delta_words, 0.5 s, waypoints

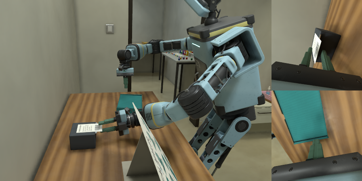R -56 419 1294, 7 99 -11, -100 7 3, 0. L -149 476 845, -97 17 -15, 16 99 3, 29. Base. Camera 1333, 1 33 95, 100 -2 0

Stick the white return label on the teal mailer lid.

R right 1 open 1 L left 2 tipaway 0 close 29 B500500500
